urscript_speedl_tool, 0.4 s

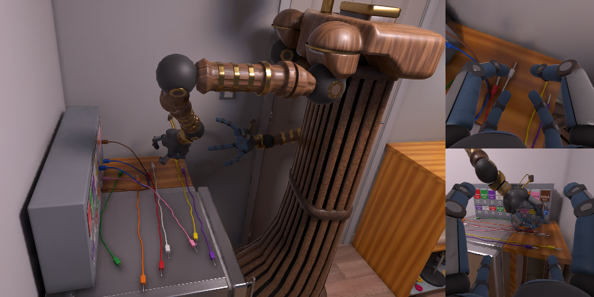R 66 655 1360, -84 -17 -51, -48 68 56, 195, tips 0 -110 179, 109 0 179, 0 109 179, -109 0 179. L -194 697 1291, -47 68 56, 24 -51 82, 60, tips 0 40 179, 39 0 179, 0 -39 179, -40 0 179. Base. Camera 810, 4 45 89, 100 -10 0

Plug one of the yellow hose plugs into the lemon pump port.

speedl(in_tool([0.000, 0.000, 0.000, 0.00, 0.00, 0.00]), a=5) # right
rq_move(0) # right
set_thumb([0.000, 0.000, 0.000]) # right
set_index([0.000, 0.000, 0.000]) # right
set_middle([0.000, 0.000, 0.000]) # right
set_ring([0.000, 0.000, 0.000]) # right
speedl(in_tool([-0.089, 0.116, 0.040, -0.33, -0.40, 0.49]), a=5) # left
rq_move(174) # left
set_thumb([0.000, 0.000, 0.000]) # left
set_index([0.000, 0.000, 0.000]) # left
set_middle([0.000, 0.000, 0.000]) # left
set_ring([0.000, 0.000, 0.000]) # left
set_base([0.000, 0.000, 0.000])
